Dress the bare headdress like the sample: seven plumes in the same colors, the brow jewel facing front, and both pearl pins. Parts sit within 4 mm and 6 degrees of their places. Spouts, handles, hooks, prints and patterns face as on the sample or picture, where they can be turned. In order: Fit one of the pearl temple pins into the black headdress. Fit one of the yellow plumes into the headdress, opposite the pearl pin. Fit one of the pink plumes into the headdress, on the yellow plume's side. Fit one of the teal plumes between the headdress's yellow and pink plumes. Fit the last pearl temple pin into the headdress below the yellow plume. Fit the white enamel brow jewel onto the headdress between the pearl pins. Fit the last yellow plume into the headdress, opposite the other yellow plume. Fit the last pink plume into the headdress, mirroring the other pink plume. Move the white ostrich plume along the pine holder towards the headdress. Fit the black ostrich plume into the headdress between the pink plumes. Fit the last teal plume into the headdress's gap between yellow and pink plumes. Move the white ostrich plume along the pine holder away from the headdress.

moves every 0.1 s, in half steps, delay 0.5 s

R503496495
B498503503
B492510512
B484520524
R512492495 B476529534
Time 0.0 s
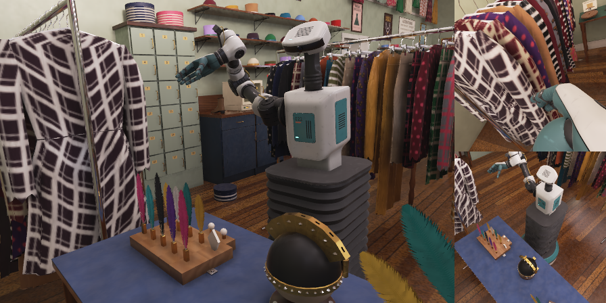C512 R465489563444553436428507569096t515488623i521606624m504606625r487607622l472604602e519499644

B470536542
B467540547
B467540548
B467538547
B471533541
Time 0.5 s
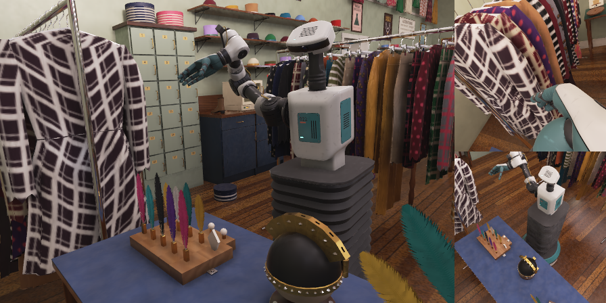C512 R473489555448553433424507564096t515488623i521606624m504606625r487607622l472604602e525498639

B477527533
B484520524
B493510512
hold
hold
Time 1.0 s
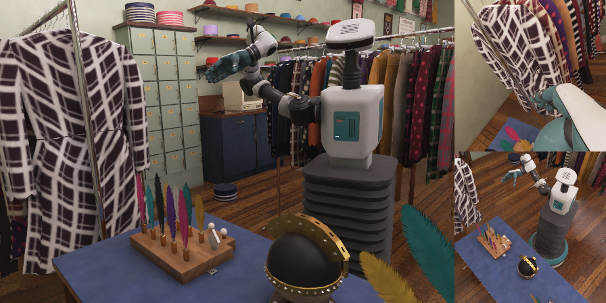C512 R500489536459553425414507551096t515488623i521606624m504606625r487607622l472604602e533499628

hold
hold
hold
R509494496
hold
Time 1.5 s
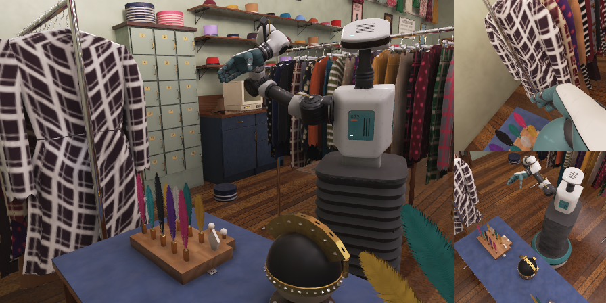C512 R509489530464553423412507546096t515488623i521606624m504606625r487607622l472604602e537500622

hold
hold
R504490498e492500498
R505474499e495484501
R507456500e500464504
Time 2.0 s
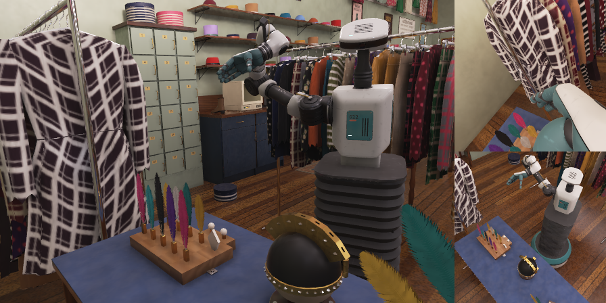C512 R510489530464553423412507546096t515488623i521606624m504606625r487607622l472604602e539499623

R505444499e507446508
R505442496e508442507
R503446495e502446504
R501452494e495454501
R500462493e481466496
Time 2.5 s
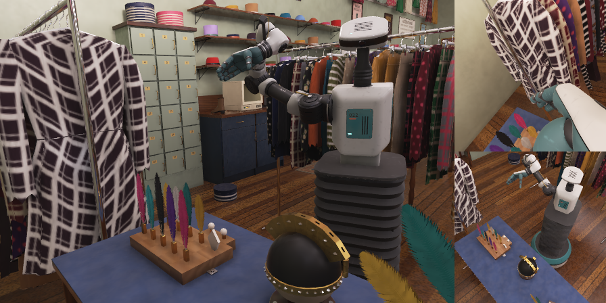C512 R510484531464553423412507546096t515488623i521606624m504606625r487607622l472604602e541494624

R499478490e470486492
hold
hold
R503498495
hold
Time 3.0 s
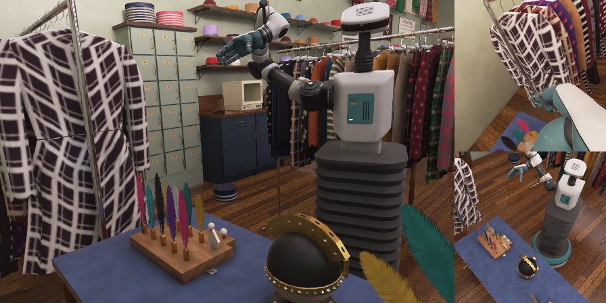C512 R510472531464553423412507546096t515488623i521606624m504606625r487607622l472604602e544480626

hold
hold
Ri499500500m500491500r500498500
Ri497500500m500470494r500475500l501490505
Ri495500500m501447474r501445484l504460505
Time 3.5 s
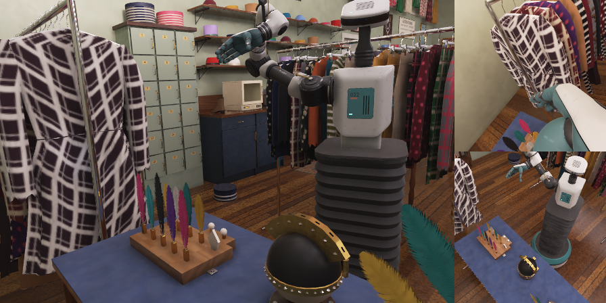C512 R509471530464553423412507546096t515488623i521606624m504606625r487607622l472604602e541477625

Ri495500500m502449453r502441459l507438484
Rm502470457r502461446l506448457
Rr502487462l503475456
Rl500497472
Rm500499498r500500495l500500493
Rr500500498l501500498
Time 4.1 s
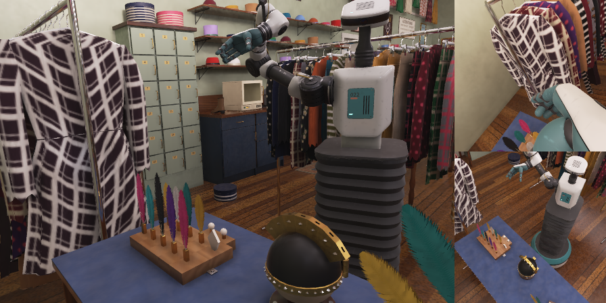C512 R509471530464553423412507546081t515488623i517605624m505562610r488565615l474578610e541477625

R501496494l501500498
R500496493497500498500
R495498488492502493500
R492498482486504488500
R486500476480506482500
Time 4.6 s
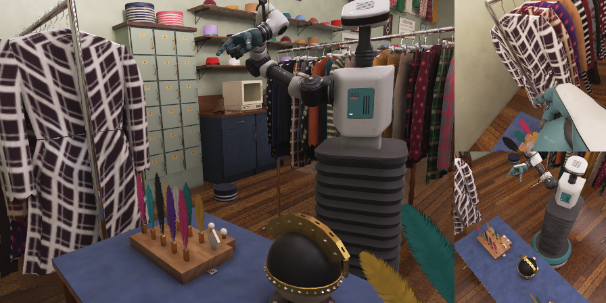C512 R509471530464553423412507546072t515488623i515605624m506544575r490540567l478538562e542477625

R482502471475508476500
R477506468470510471500
R472508465469512466500
R467514460465514461500
R464520458461518455500
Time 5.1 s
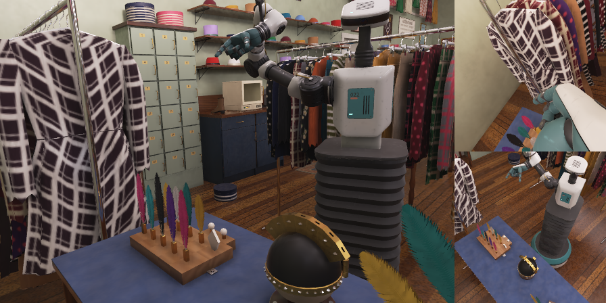C512 R508471528466549420413516547072t515488623i515605624m506543575r490540566l479539560e540478624

R460528456460522449500
R457536454461526443500
R455548451462530439500
R454558452465536433500
R455568453468538431500
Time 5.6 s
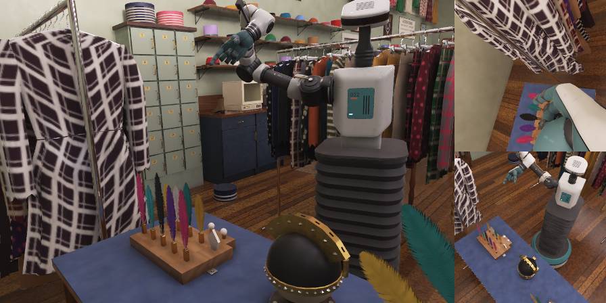C512 R500474520469534411429554545072t515488623i515605624m506543575r490540566l479539560e530482617

R457580454470542427500
R462592453474546425500
R469598457480548426500
R476606461486548425500
R484612463490548425500
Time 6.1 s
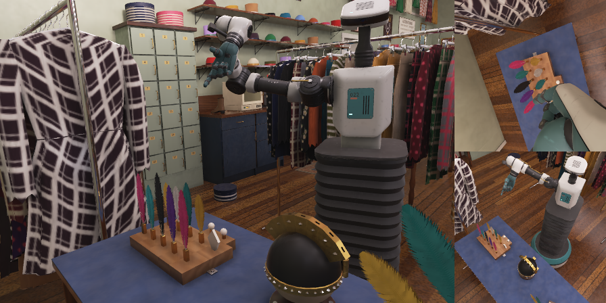C512 R486489508458522412489595529072t515488623i515605624m506543575r490540566l479539560e516497603

R493616468494550427500
R503618471498550427500
R510614478502546432500
R518608480506544437500
R523602483509542441500
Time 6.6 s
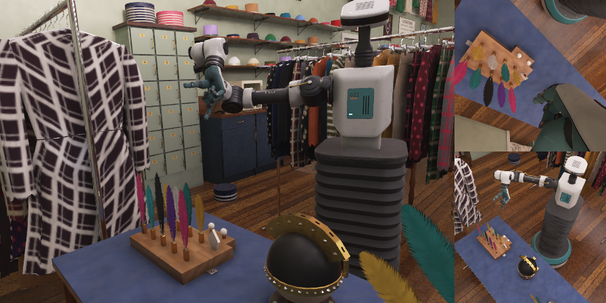C512 R478514499445539426554584505072t515488623i515605624m506543575r490540566l479539560e510515591

R527592485510536446500
R529584489510532450500
R527572493511528458500
R526558494511524465500
R524544495509520473500
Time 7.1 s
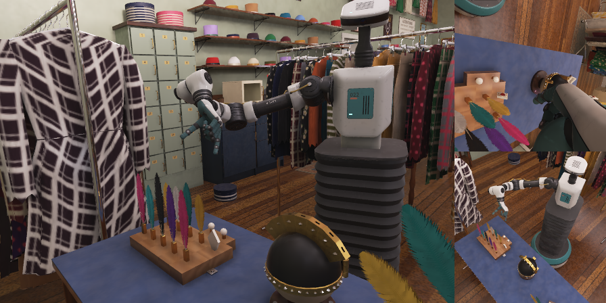C512 R479546493453573450589538473072t515488623i515605624m506543575r490540566l479539560e510533582

R520532498507514481500
R514518499504508489500
R509508501501504494500
hold
R502496501500500500500
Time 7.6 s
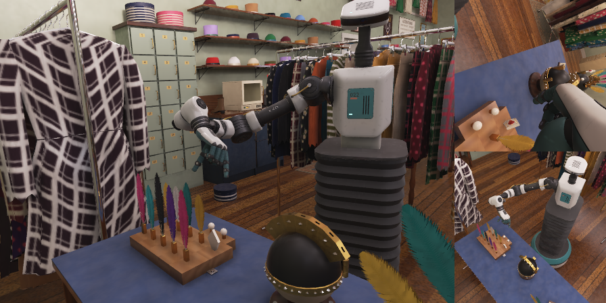C512 R487568491476591468587506451072t515488623i515605624m506543575r490540566l479539560e514545576

hold
hold
hold
hold
R504494500
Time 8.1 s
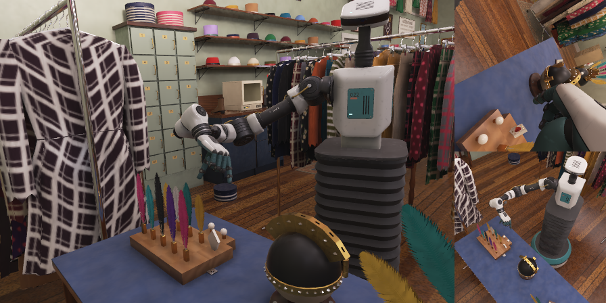C512 R489572491482594471584500446072t515488623i515605624m506543575r490540566l479539560e516548576

R506492501
hold
hold
hold
hold
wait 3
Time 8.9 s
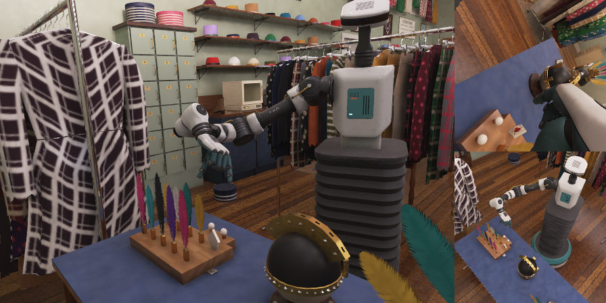C512 R489571491482594471584500446072t515488623i515605624m506543575r490540566l479539560e516548576

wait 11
R500504500500498500500t500504501i500492501
R500512500500494500500t500512502i500483502
R498518499499492502500t500511501i500484501
R498520499497490501500t500513500i500487500
R498526499497488501500t500510500i500488500
R497532498497488501500t500511500i500487500
R497536498497486501500t500512500i500488500
R497536498497484501500t500511500i500495500
R497538498496484502500t500510500i500495500
R495540497496484502500t500505500i500499500
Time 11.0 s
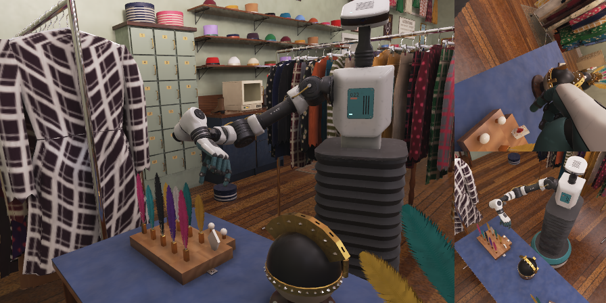C512 R488575491483594469587500451050t515500625i515587625m506543575r490540566l479539560e516550574

R497540498497484501500t500507499i501488498m500500499r500500499l500501499
R497538498499484502500t500503500i500498500m500501500r499500500
R497536498498486503500t501510498i501490498m500500499r500500499l500500499
R498532499496488502500t501522494i502482494m500500497r500500497l500500497
R498530499497488501500t499499500i499504500m500500501r500500501l500500501
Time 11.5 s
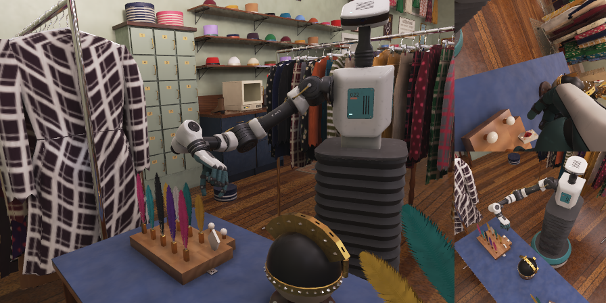C512 R487587490487592464593499464025t515518625i515573625m506543574r490540566l479539560e519555568

R498526499497490501500t499493502m500500501r500500501l500500501
R499524497499492502500i498514504m500500502
R501522498499492502500t500495501
R502518497
R502516497500498500500
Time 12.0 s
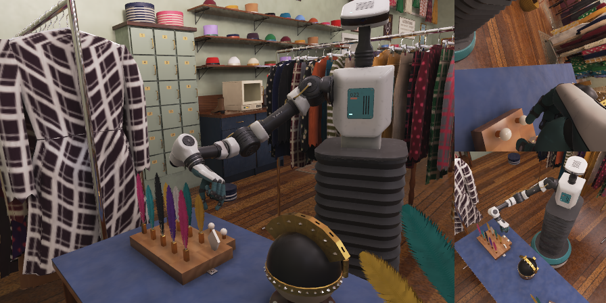C512 R485597489491591460597499477000t516535621i517556622m506543572r490540564l479539558e520557562

R501514494500498500500
R501512494
R501510494
R502508497
R502508497
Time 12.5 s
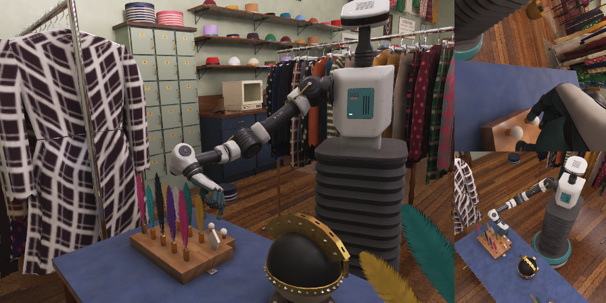C512 R485603488493591459599500483019t515523624i515571626m506543574r490540566l478539559e521558559

R502506497
R502502497
R503498499
hold
hold
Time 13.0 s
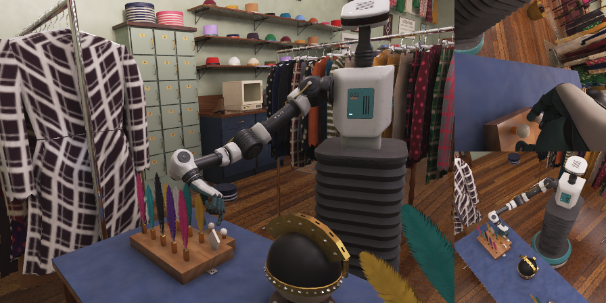C512 R484608487494591459599500484019t515523624i515571626m506543574r490540566l478539559e521558555

hold
R503496499t500505500i500494500
R504498498
Rt500505500i500494500
Rt500504500i500494500
Rt500504500i501494500
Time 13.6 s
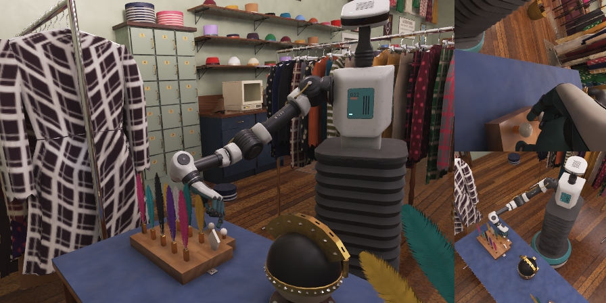C512 R484609486494591459599500484019t515523624i515571626m506543574r490540566l478539559e522558554

Rt500504500i501493500
Rt500502499i500496498
Rt501506498i501493497m500500497r500501498l501500498
Rr500500497
R502494501t501509498i501492498m500500497l501500497
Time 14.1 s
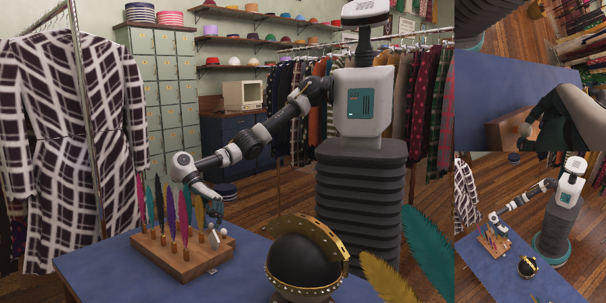C512 R484609486494591459599500484009t515529624i515563626m506543574r490540566l478539559e522558554

R502482501m500500497r500500497
R502468501m500500497r500500497l500500498
R503460502m500500497l500500498
R504458500m500500497r500500497l500500498
R510454487m500500497r500501498l500501498
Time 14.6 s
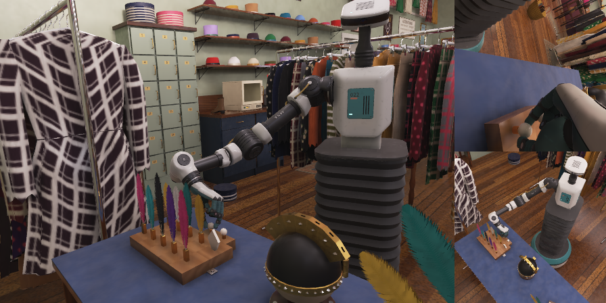C512 R484609486494591459599500484008t515530624i516561625m506544572r490540564l479539558e522558554

R518448473m500500497r500501498
R530444455502498501500
R542442439m500501498r500501499l500501499
R554448427500498500500
R560456424
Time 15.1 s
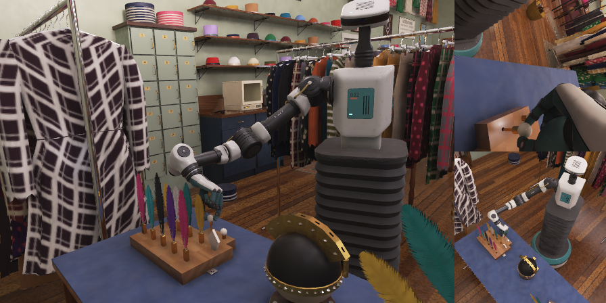C512 R484602485493591459599500484007t515530624i515561626m506544567r490540560l479539554e521557555

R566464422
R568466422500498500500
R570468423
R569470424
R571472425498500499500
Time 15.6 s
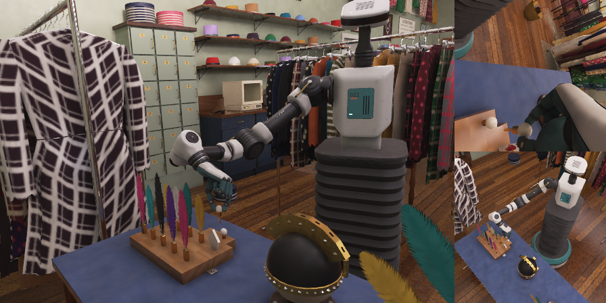C512 R495588469494591459599500485008t515530624i515561626m507545564r490541558l478541553e523557545

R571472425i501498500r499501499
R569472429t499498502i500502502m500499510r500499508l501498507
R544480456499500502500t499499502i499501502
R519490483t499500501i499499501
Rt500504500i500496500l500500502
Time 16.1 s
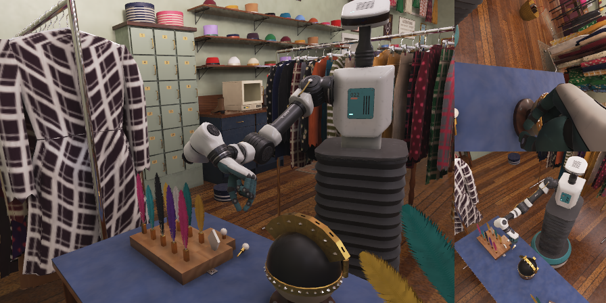C512 R513581448495591459599500486000t516537623i517554624m507545564r490541558l478541553e531557529

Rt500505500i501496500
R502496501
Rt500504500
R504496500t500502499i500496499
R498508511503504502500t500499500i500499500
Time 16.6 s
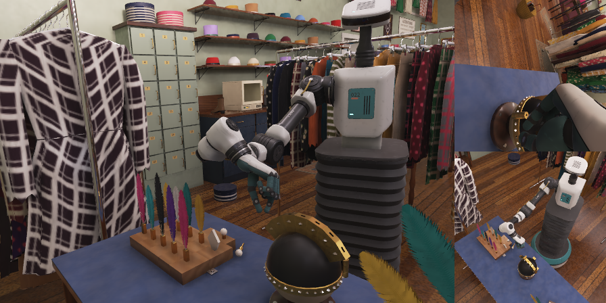C512 R522577438494591459599500486000t515537624i516554626m507544574r490540566l479539559e536556521

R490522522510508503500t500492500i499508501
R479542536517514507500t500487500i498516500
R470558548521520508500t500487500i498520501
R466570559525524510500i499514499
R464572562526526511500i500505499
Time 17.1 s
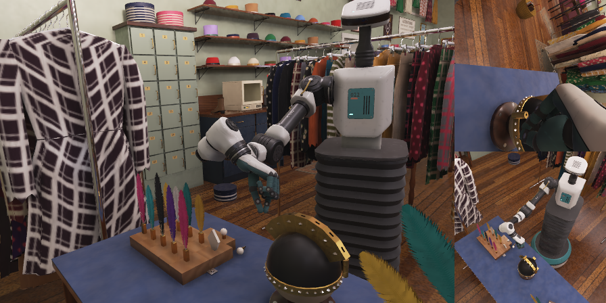C512 R522577438494591459599500486000t515540625i517552626m507544574r490541566l479539560e536556521

R465572561526526511500
R468566555525524510500
R475558548521518508500
R482550536515514506500
R490540522509508505500
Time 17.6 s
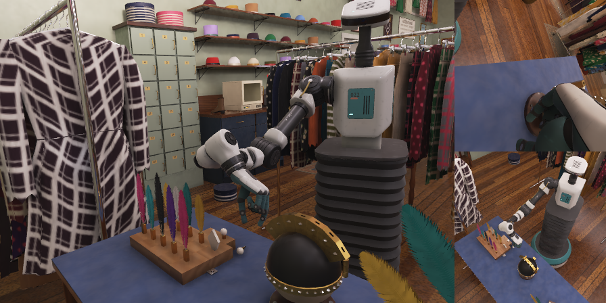C512 R514592450483596477595510471017t515526625i515570626m507544574r490541566l479539560e535561528

R497530510
R502516501
hold
hold
hold
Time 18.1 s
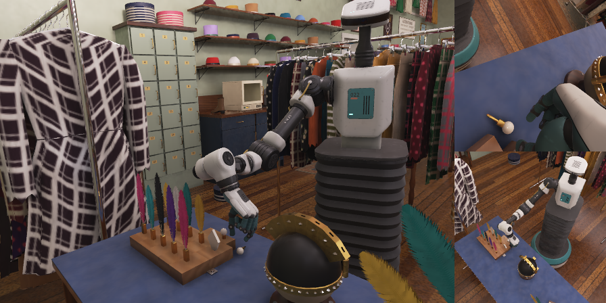C512 R506609463474597499588523458017t515525625i515569626m507544574r490541566l479539560e534566536

R505506503500502500500
R507518504499502502500
R508524502
R504524500
R503520499
R502516501
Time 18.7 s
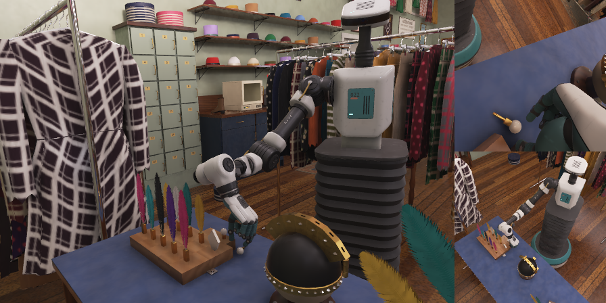C512 R506613464474596500587524457017t515525625i515569626m507544574r490541566l479539560e535567537

R502508501
R503504502
R502502501
R502502501
hold
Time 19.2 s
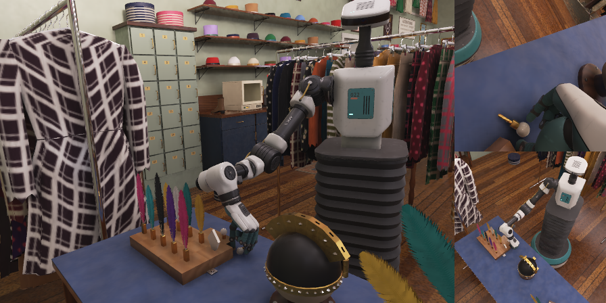C512 R507619464473596500587524457017t515525625i515569626m507544574r490541566l479539560e536568537

R502502501500502500500
hold
Ri499502500
R501500503t500507500i500496500
hold
R501498503
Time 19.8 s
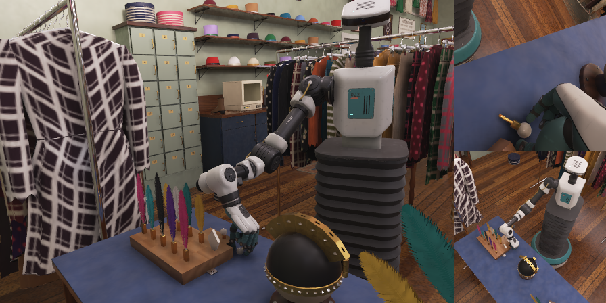C512 R507620464473596499587524457016t515525625i515568625m507544574r490541566l479539560e537568537

Rt500506499i500496500
R502498504t500502499i500499500
Rt500506498i500495498m500500499r500500499l500500499
Rt501509497i502491497m500500497r500500497l500500497
Rl501500497
